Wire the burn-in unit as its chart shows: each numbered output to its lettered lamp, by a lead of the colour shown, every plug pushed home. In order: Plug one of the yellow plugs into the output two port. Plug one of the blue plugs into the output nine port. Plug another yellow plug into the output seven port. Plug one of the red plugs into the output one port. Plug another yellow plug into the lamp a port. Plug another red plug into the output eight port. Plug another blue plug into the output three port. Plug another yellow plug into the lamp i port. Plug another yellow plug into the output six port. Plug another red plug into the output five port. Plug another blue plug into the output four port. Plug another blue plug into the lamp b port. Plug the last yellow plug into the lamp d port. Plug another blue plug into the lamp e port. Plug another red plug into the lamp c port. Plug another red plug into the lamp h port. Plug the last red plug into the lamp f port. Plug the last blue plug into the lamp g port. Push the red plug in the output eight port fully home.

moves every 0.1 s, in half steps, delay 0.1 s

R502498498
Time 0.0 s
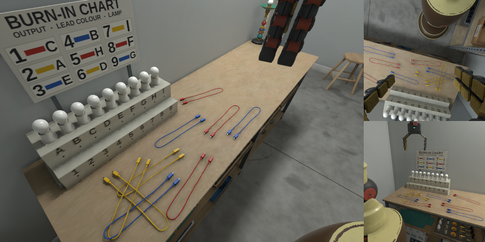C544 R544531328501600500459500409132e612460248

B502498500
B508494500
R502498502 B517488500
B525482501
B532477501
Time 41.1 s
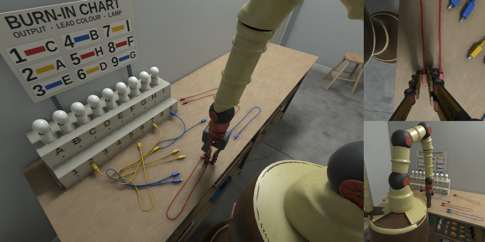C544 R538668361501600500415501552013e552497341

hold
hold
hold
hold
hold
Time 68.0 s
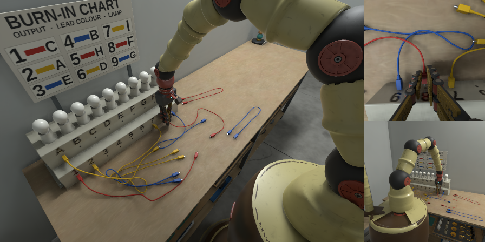C544 R488662415501600499434500425012e533515359

hold
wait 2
R498496498
R496496498
R494496501
R494496505
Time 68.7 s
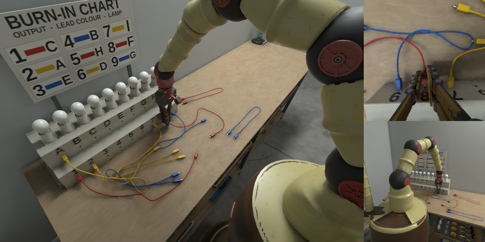C544 R487662415501600499434500425012e533516359

R492494505
R489494507502500502500
R489494509
R487494511
R485492511504500504500
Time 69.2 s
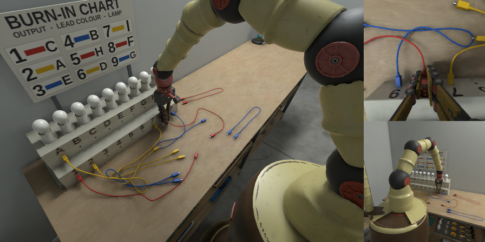C544 R486662416501600499434500425012e532517360

R485492513
R487492511
hold
hold
R498496500502500502500
R505498492500500500500
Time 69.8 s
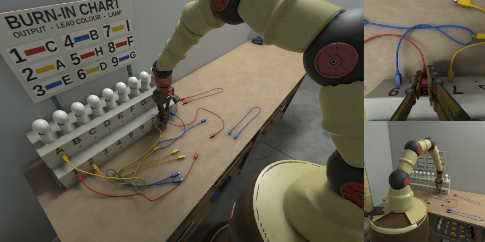C544 R485662417501600499434500425012e532518360

R507498493
hold
R507498493
hold
R502494496500500500500
hold
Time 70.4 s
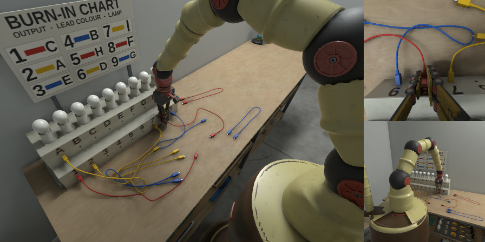C544 R485662417500600500434500425012e532517359

hold
hold
R502496496500500500513
hold
hold
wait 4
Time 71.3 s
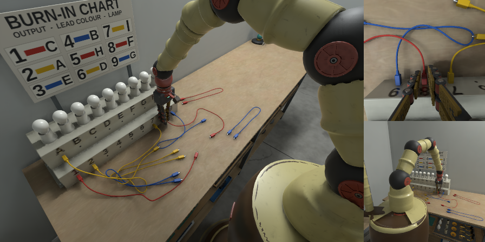C544 R486662416500600499434500425022e532517359

hold
R502494498
R506486495
R511474489
R510458479
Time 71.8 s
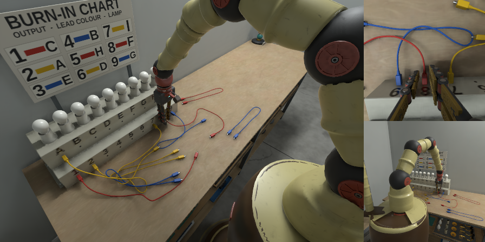C544 R486661416500600499434500425025e533516359

R509448467500502500519
R511456437500526500500
R516474405498556500500
R517490391498574500500
R515496395498580500500
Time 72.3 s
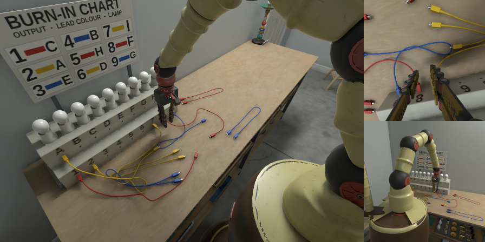C544 R489652400500600500417500445031e536504350

R514500403498584500500
R516502409498584500500
R515502411498584500500
R515502411498584500500
R516502409498584500500
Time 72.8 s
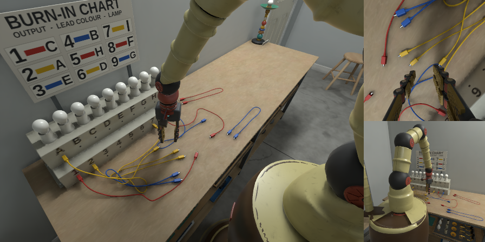C544 R493653376500600500402500518044e538496337

R514502409498584500500
R514502405498584500500
R516502399498582500500
R516502405498568502500
R515500421498550502500
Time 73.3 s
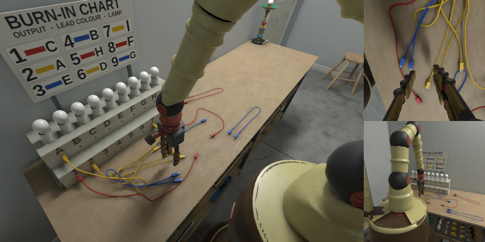C544 R496654351500600501440500580044e538492325

R510498453498530500500
R505498482
hold
hold
hold
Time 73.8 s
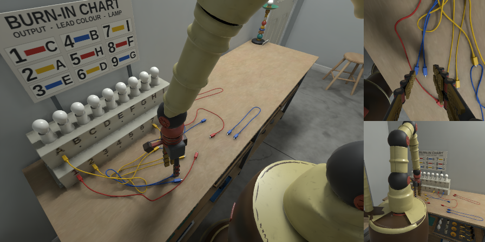C544 R498654342500600500456500590044e538490319

hold
R511506507500498500479
R523518514
R531528519500496500500
R529534518500496502500
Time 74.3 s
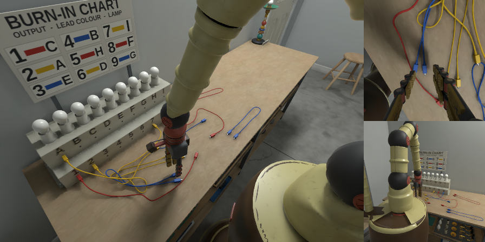C544 R501657344500600500455500589041e538491321

R519540514
R508544505502498500500
R489532493
R475516484
R471504482
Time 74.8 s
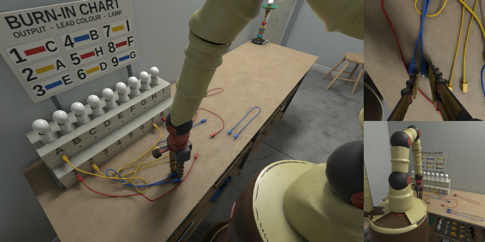C544 R502667345500600500453500588023e533499326

R477498484
R487496491
hold
hold
hold
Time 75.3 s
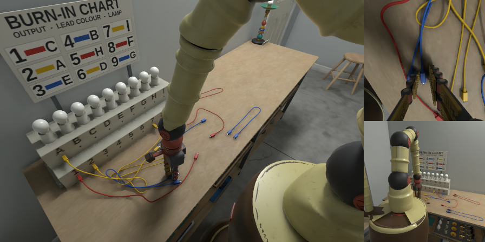C544 R498668343500600500453500588023e530500324

hold
hold
R502496502
hold
R502498502
hold
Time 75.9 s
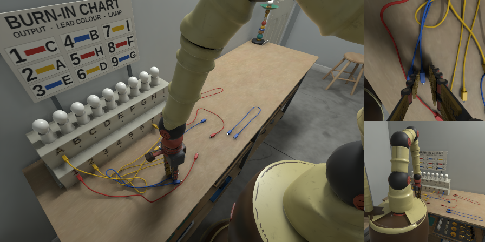C544 R498668343500600500453500588023e530500324

hold
hold
hold
R502498498500498500500
R504500496500494500477
hold
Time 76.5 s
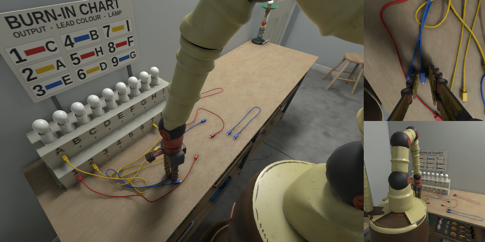C544 R498668343500600500452500588023e530500324

hold
hold
hold
hold
hold
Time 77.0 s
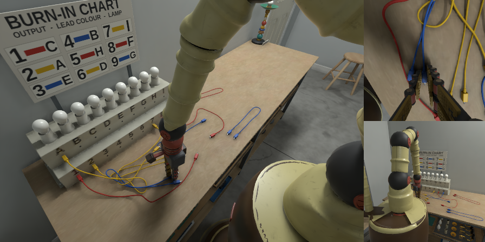C544 R498668343500600500450500587012e530500324

hold
hold
hold
R501492510
R502490518
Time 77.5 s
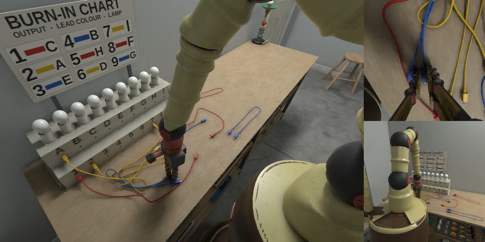C544 R498668343500600500450500587012e530500324

R502496520
R503506516500500500516
R501506510
hold
hold
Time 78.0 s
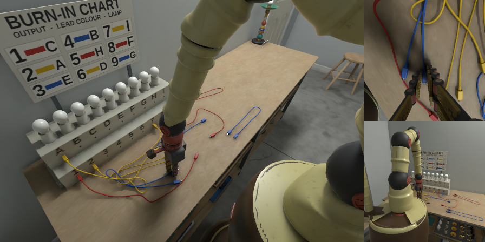C544 R498668346500600500450500587012e530501326

hold
hold
hold
hold
R502502498
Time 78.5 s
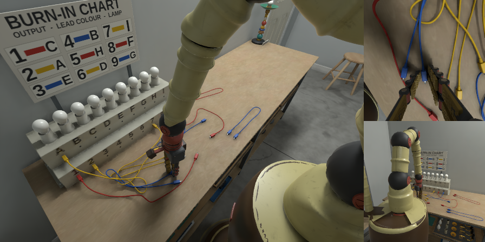C544 R498668347500600500450500587026e530501326

R498502498
R496502496
hold
R496504496
hold
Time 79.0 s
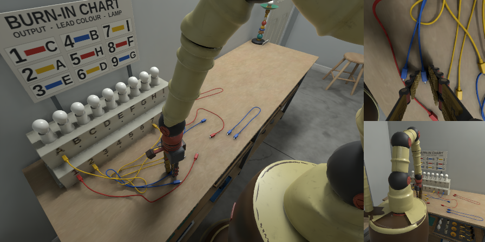C544 R498668346500600500451500587027e530501326

hold
R497502494498488502500
R495502492498476502490
R497502492500480500490
R499502494500492500490
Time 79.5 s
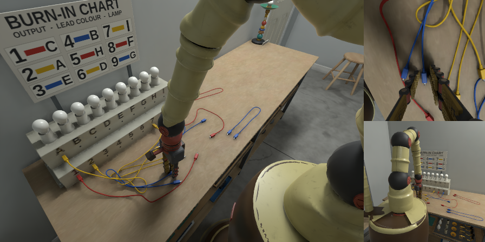C544 R497668346500600500442500582027e530501326

hold
R500502498500500502476
R500500500
R500500502
hold
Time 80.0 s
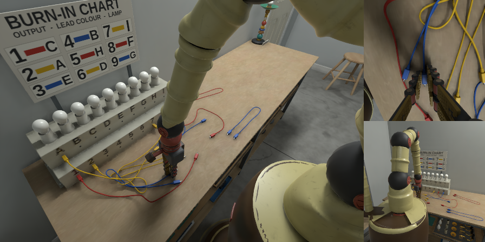C544 R497668345500600500441500581012e529501325

hold
hold
hold
hold
R502474500
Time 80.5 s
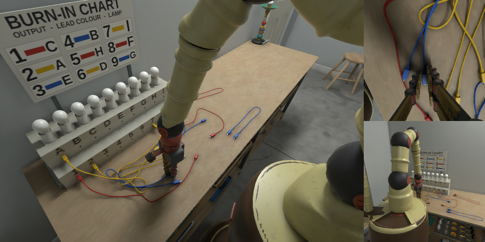C544 R497668345500600500441500581012e530501325

R500446500500496500500
R494414501500478500500
R484400501500456500500
R453404504500438500500
R425426508498426498500
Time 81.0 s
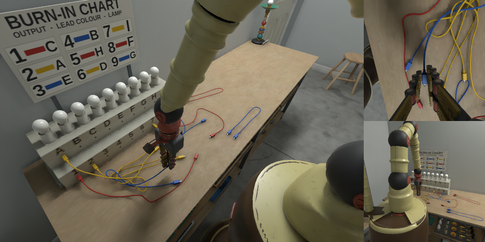C544 R494650345499600501425499566012e538490320

R405456512498420498500
R399482512500418500500
R401494510500418500500
R403494510500418502500
R403494510500420502500
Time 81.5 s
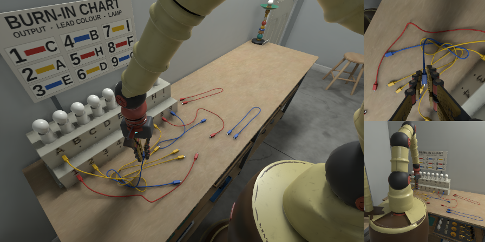C544 R468643348501600499400501499012e530491319

R401498512500420502500
R396516515500420502500
R396536517500424504500
R418562517500442504500
R447576516502462504500
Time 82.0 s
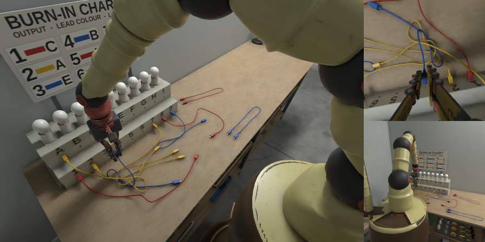C544 R441648352502600499425500434012e514505322

R473570512502480504500
R489548509
R500524506
hold
hold
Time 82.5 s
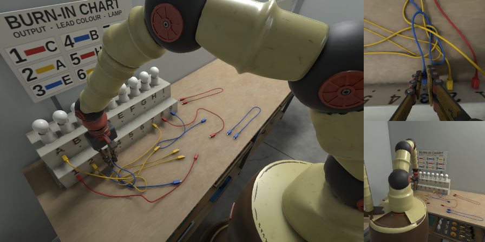C544 R435663354500600499434500425012e505518325

hold
hold
R502498502
R500498506500498500500
R497496510
R495496510
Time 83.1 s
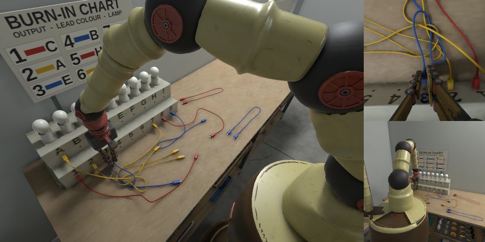C544 R435663355500600499435500424012e505519325

R493496509500500500500
R493496507
R493496509
R491494511502500502500
R489494513
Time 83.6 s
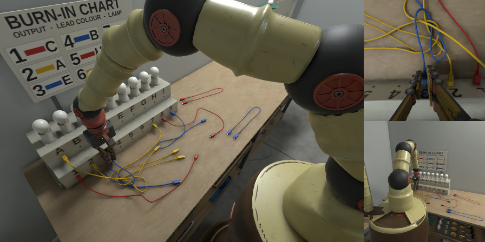C544 R433662357501600499435500424012e504520326

R487494515
R485494517502500504500
hold
hold
R500496504
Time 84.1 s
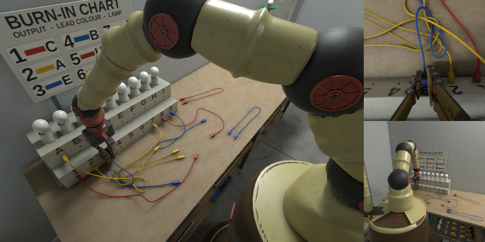C544 R432662358501600499435500424012e503522327

R506498497502500502500
R508498497500500500500
hold
hold
R508498497500500500513
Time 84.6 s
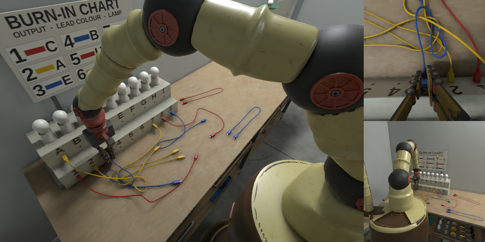C544 R432662358500600499435500424012e504520327

hold
hold
hold
hold
hold
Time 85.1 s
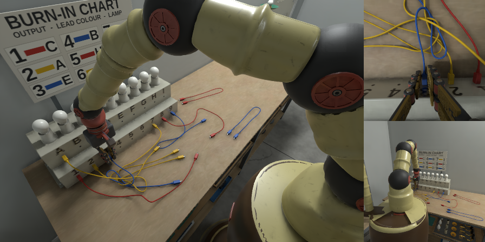C544 R433663357500600500435500424017e504520327

hold
hold
R502494502
R504482498
R508468497
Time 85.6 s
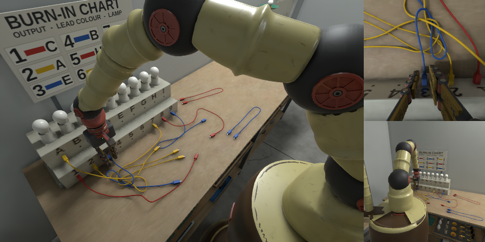C544 R433662357500600499435500424025e504520327

R518456501
R531450511500506500519
R550460522500532500500
R568478530498558500500
R570492532498574498500
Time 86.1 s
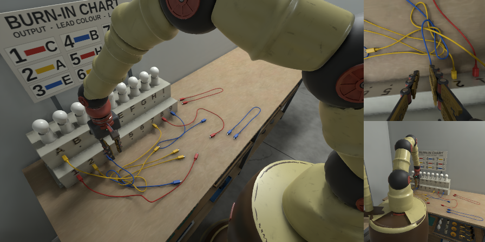C544 R441653359500600500424500435025e510511326

R564496531500578498500
R558500527500578498500
R556502525500578500500
R556500525500578500500
R558502523500578500500
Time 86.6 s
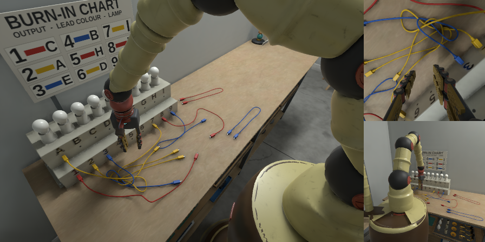C544 R457653367500600499400500500044e518506330

R558500527500580500500
R562502527500578498500
R562502527500568498500
R556502525500556500500
R535500515500534500500
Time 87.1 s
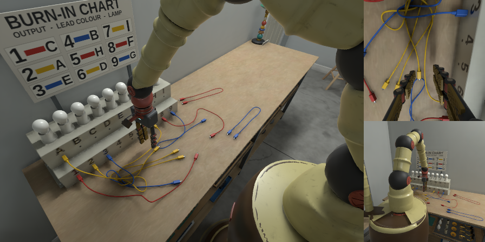C544 R472654374500600499422500563044e526503335

R514496505
R502498498
hold
hold
hold
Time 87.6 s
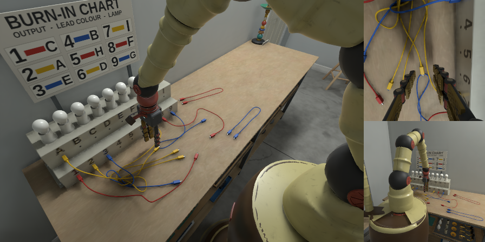C544 R475654375500600500429500570044e528502336

R502496498
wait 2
R505514492500492500478
R509532489500486500500
R509548489500484500500
R504550494502484500500
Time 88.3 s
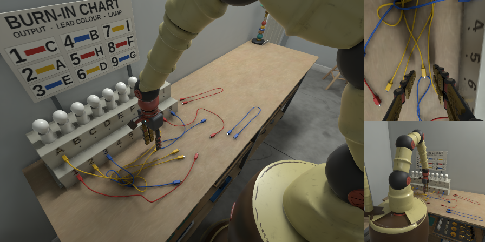C544 R476659374500600499424501566044e527504336

R504544496
R502532498
R502516498500500502500
hold
hold
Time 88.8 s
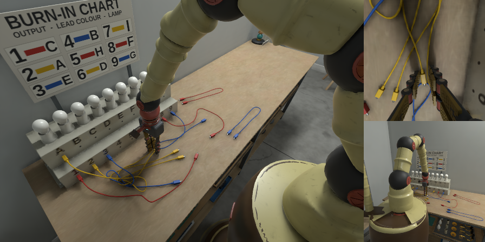C544 R476668374500600500421500561022e523510339

R504502496500500500478
hold
hold
hold
hold
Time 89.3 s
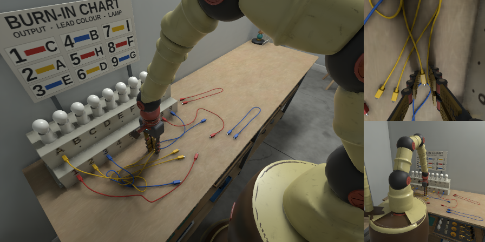C544 R476668374499600501421499561022e523510339

R506500497
R506500497
hold
hold
hold
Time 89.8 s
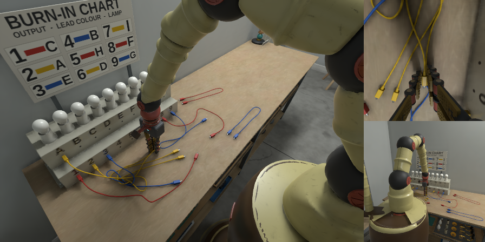C544 R476668374499600501420499561012e523510339

hold
hold
R504474496
R504444496498498498500
R504410500498480498500
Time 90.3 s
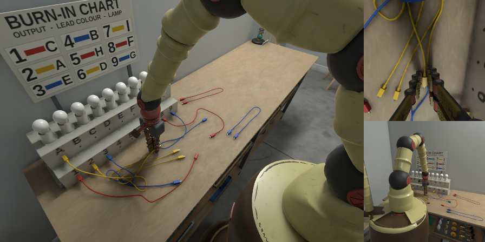C544 R477665373499600501421499561012e524509338

R505390508500460500500
R515388535500442500500
R529402565500430498500
R540436594500424498500
R547468610502420498500
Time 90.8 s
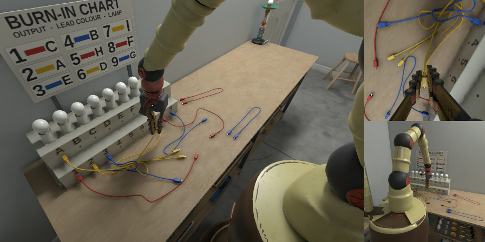C544 R480640382499600500402499519012e535495335

R552490617502418498500
R552494617504416498500
R550496617504420500500
R542496618504424500500
R525504612504436500500
